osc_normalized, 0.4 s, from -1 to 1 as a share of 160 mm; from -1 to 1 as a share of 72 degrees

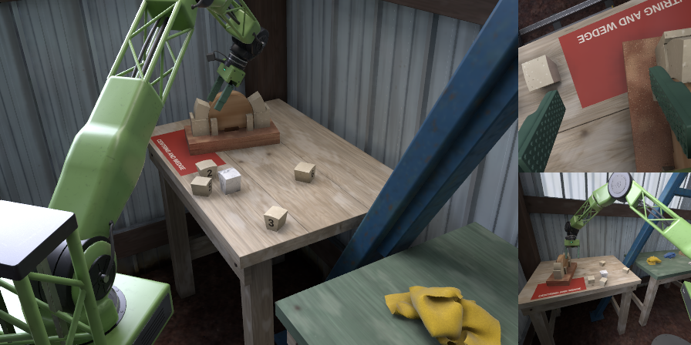R 937 83 190, -34 44 -83, 79 62 1, 78. Base. Camera -512 -571 815, 82 29 -49, 31 -95 -4

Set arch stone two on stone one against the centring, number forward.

[-0.495, -0.144, -0.384, 0.006, 0.002, 0.057, -0.50, 0.000, 0.000, 0.000]
